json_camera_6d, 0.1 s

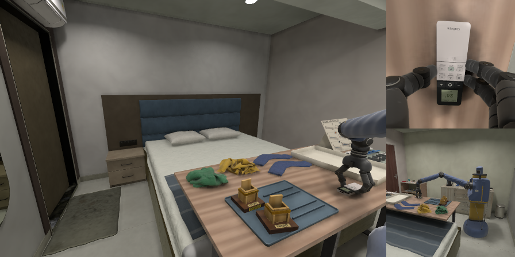R 855 314 845, 2 98 21, 32 20 -93, 45, tips 0 -34 176, 15 33 178, -15 34 178. Base. Head -32 13. Camera 525, -1 -97 -22
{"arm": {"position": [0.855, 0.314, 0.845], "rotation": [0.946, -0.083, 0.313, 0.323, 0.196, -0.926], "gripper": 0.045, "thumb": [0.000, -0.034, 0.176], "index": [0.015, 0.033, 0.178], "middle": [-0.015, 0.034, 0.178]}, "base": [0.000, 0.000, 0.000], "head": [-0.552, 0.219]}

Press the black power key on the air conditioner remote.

{"arm": {"position": [0.850, 0.309, 0.845], "rotation": [0.946, -0.083, 0.313, 0.323, 0.196, -0.926], "gripper": 0.029, "thumb": [0.000, -0.020, 0.173], "index": [0.015, 0.023, 0.176], "middle": [-0.015, 0.023, 0.176]}, "base": [0.000, 0.000, 0.000], "head": [-0.552, 0.219]}
